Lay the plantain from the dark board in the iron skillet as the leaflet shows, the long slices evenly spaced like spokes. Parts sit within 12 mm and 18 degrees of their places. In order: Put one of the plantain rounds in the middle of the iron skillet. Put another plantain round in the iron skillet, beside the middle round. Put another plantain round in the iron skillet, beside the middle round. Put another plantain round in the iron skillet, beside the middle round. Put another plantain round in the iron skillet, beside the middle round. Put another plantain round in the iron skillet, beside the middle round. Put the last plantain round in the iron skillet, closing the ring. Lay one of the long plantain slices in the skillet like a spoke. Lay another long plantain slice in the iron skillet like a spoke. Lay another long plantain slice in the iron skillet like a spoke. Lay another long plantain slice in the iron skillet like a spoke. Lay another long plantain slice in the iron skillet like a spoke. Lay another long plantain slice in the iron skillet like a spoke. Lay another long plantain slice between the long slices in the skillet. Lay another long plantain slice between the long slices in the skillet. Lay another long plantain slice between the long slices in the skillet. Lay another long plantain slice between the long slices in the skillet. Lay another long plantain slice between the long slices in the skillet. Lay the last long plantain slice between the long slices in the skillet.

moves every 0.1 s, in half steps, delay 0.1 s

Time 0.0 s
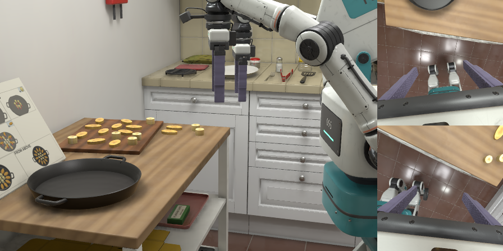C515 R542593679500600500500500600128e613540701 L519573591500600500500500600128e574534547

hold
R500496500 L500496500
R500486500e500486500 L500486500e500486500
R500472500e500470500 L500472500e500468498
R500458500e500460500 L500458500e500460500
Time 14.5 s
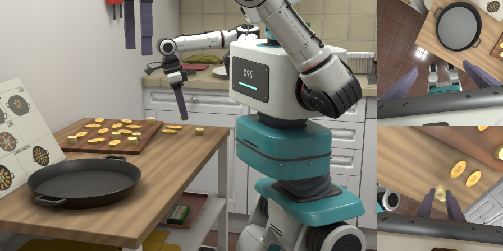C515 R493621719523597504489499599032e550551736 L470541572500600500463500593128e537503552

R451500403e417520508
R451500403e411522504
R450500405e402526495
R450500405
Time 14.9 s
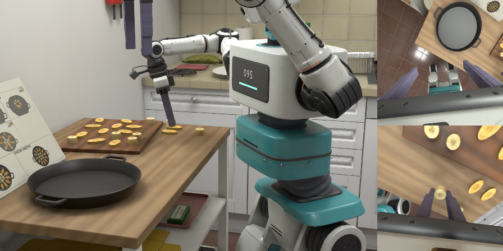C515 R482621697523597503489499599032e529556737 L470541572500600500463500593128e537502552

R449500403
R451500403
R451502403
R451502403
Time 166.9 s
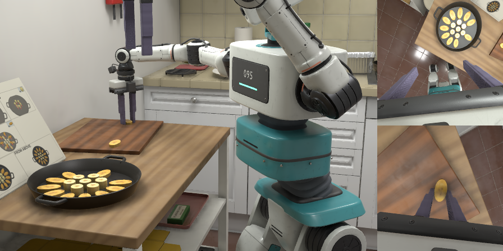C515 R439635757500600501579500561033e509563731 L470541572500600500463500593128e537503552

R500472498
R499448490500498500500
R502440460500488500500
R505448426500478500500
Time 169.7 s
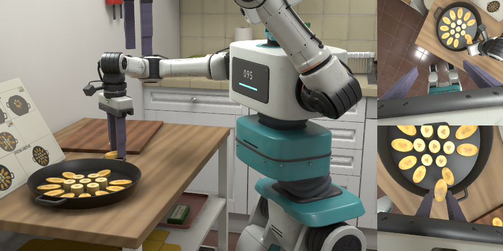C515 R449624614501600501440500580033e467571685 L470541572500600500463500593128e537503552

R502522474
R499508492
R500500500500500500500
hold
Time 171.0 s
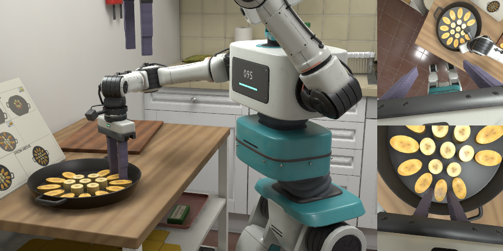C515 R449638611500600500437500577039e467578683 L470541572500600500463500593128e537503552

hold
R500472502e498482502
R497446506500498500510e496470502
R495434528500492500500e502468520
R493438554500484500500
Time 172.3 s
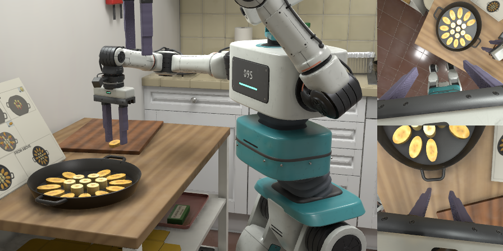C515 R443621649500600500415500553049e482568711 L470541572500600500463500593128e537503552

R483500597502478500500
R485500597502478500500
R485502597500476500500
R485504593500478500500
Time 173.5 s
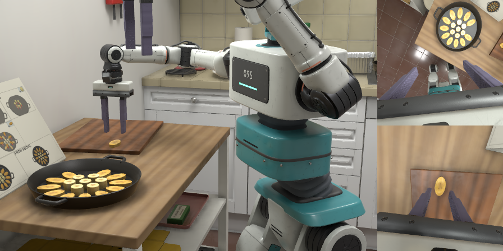C515 R436625688500600500403500524049e500565727 L470541572500600500463500593128e537503552

R500516500
R500544500
R502554500
R502540500
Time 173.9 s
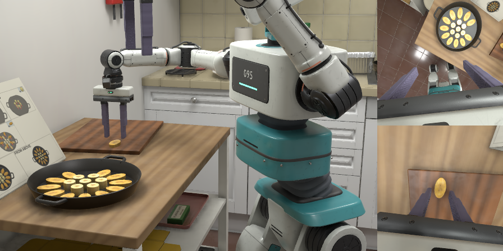C515 R436632688500600500403500524049e501566727 L470541572500600500463500593128e537503552

R500520500
R500506500
hold
hold
R500500500500500498481
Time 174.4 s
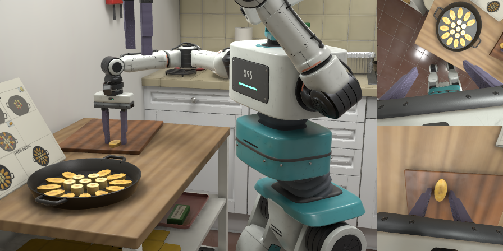C515 R437635688500600500403500524049e501566727 L470541572500600500463500593128e537503552

hold
hold
hold
hold
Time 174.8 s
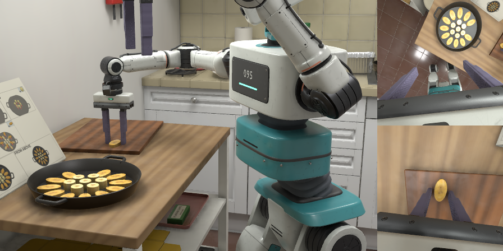C515 R437635688501600500403501524035e500566727 L470541572500600500463500593128e537503552

hold
hold
R500500500500500500496
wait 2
R500474498
R499450492500498500500
R493442465500494500500
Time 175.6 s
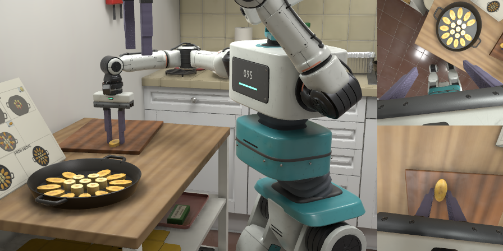C515 R436631688500600500403500524033e500566727 L470541572500600500463500593128e537503552

R488448437500488500500e458500474
R483464418500484500500e447502463
R483482406500484500500e440508452
R483496402500484500500e439506446
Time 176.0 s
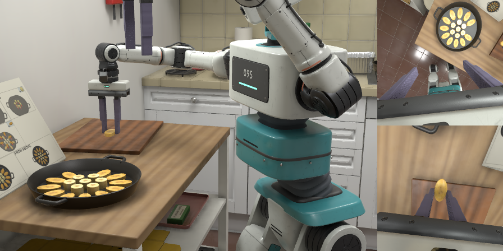C515 R434622676500600500401500516033e493566722 L470541572500600500463500593128e537502552

R481500400500484502500e443508443
R481500400500484502500e445506439
R483500402498484500500e448508433
R481500402498482500500e452508429
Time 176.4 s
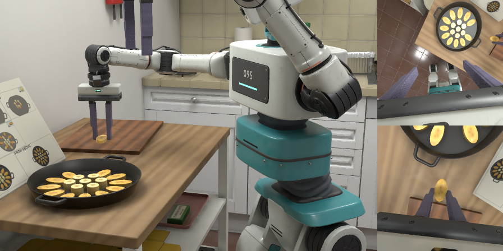C515 R430621654500600501400500504033e479568709 L470541572500600500463500593128e537503552

R483504402500482502500e456502428
R483506402500484502500
R483508406500484502500
R487520426498488502500
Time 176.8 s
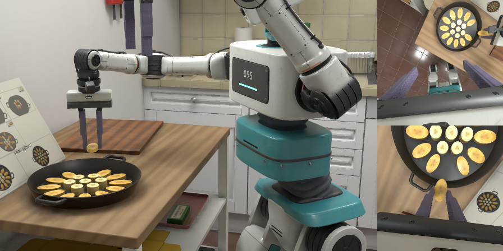C515 R426622629500600500401500489033e467569687 L470541572500600500463500593128e537503552

R490528453498492502500
R496520478
hold
R500500500
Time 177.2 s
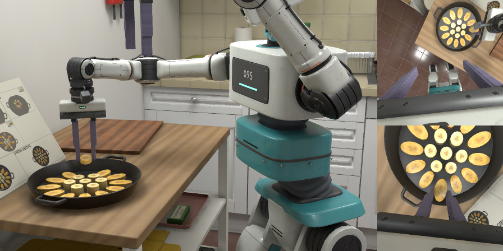C515 R424626621500600500401500484033e466570682 L470541572500600500463500593128e537503552

hold
hold
hold
R500532500
R500562500500500498500
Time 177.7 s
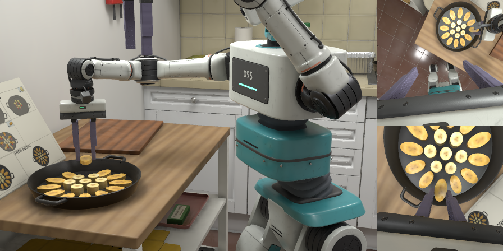C515 R424627620499600499401499484033e466572682 L470541572500600500463500593128e537503552

R500556502
R500532500500500500510
R500514500500500500506
hold
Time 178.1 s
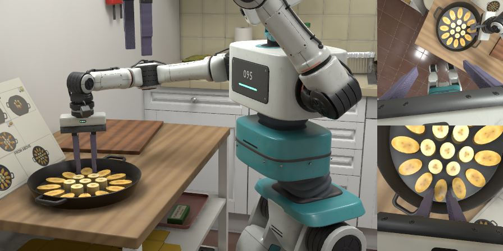C515 R424637621501600500401501484033e466575682 L470541572500600500463500593128e537503552

hold
hold
hold
hold
hold
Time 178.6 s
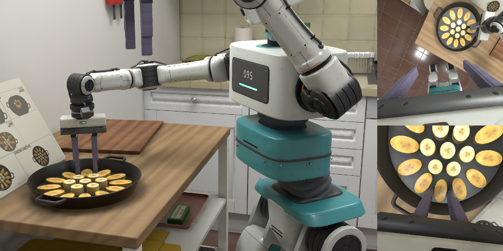C515 R424638621501600500401501484039e466575682 L470541572500600500463500593128e537503552

R500468500
R506436505500500500540
R521420516500500502540
R541418532500500500540
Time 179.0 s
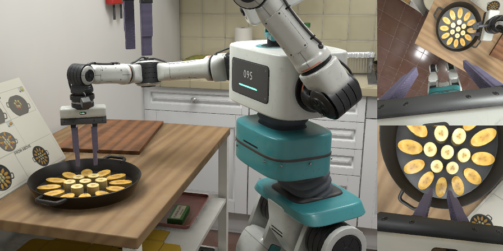C515 R425629621500600500401500484039e466573683 L470541572500600500463500593128e537503552

R558424546500500500540e519468556
R569438555502500500540e526470565
R575448561502500498540e534470571
R577452561500500498537e542470572
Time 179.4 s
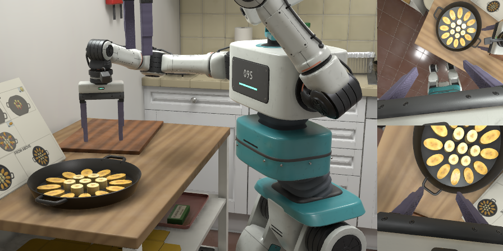C515 R440612633499600500401499484113e472565698 L470541572500600500463500593128e537503552

R579454561e544476566
R577456559
R564464550
R549474539
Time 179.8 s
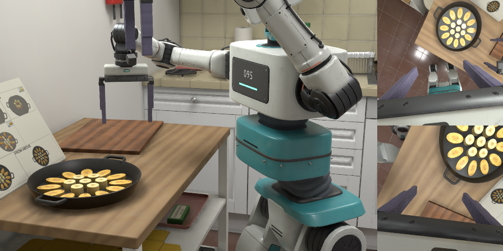C515 R456602646498600500401498484128e482561712 L470541572500600500463500593128e537503552

R528486521
hold
hold
R500500500
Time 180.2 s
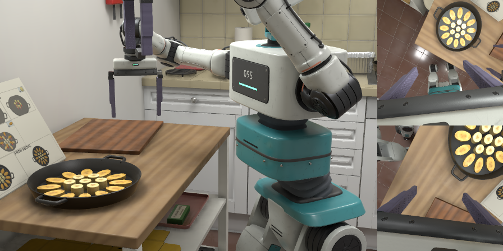C515 R459600648499600500401499484128e484560714 L470541572500600500463500593128e537503552

hold
hold
hold
hold
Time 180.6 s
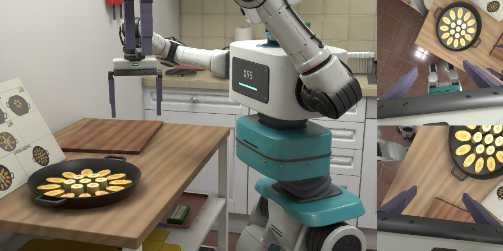C515 R459600649500600500401500484128e484560714 L470541572500600500463500593128e537503552

hold
hold
hold
hold
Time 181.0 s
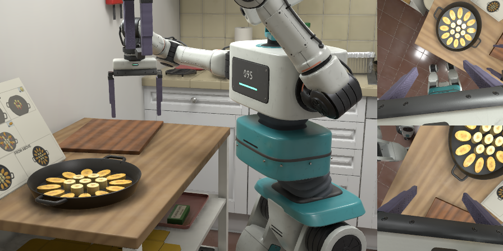C515 R459600649500600500401500484128e484560714 L470541572500600500463500593128e537503552

done
